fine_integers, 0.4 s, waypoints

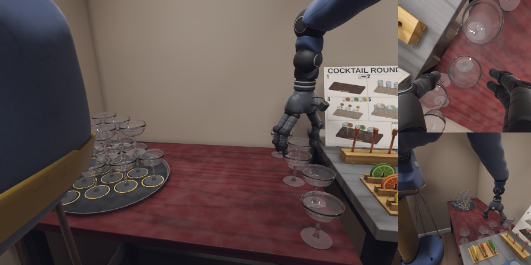R 746 -475 142, -1 0 -100, -55 84 0, 104, tips 0 -64 177, 15 62 178, -15 62 178. Camera -13 -315 446, 92 20 -34, 21 -98 -3
74603,-47525,14156,8937,-30069,-39,10380,0,-6406,17653,1517,6231,17803,-1517,6216,17800

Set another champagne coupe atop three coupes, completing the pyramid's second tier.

74301,-47727,11800,8956,-30082,12,9414,0,-5806,17653,1517,5731,17804,-1517,5716,17800
